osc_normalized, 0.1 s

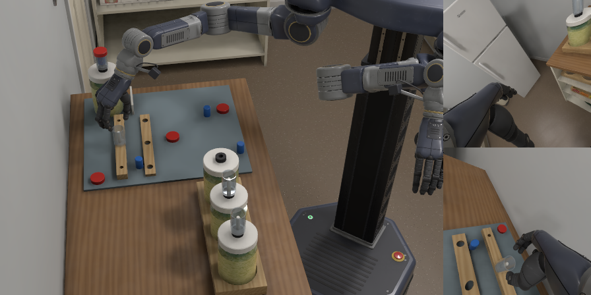R 499 -587 973, 0 0 -100, 98 -21 0, 47, tips 15 16 124, 24 77 125, 7 77 125, -10 40 66, -22 39 60. L 355 237 1084, 0 0 -100, -94 -34 0, 96, tips 15 12 123, 21 -106 124, 4 -106 125, -13 -107 122, -28 -104 102. Base. Camera 1526 430 2158, -62 -40 -67, -54 84 0

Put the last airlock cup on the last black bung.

[-0.001, -0.002, -0.030, 0.000, 0.000, 0.000, 0.03, 0.000, 0.000, 0.000, 0.000, 0.000, 0.000, 0.000, 0.000, 0.000, 0.000, 0.000, 0.000, 0.000, 0.000, 0.000, 0.000, 0.000, 0.000, 0.000, 0.000, 0.000, -1.00, 0.000, 0.000, 0.000, 0.000, 0.000, 0.000, 0.000, 0.000, 0.000, 0.000, 0.000, 0.000, 0.000, 0.000, 0.000, 0.000, 0.000, 0.000]
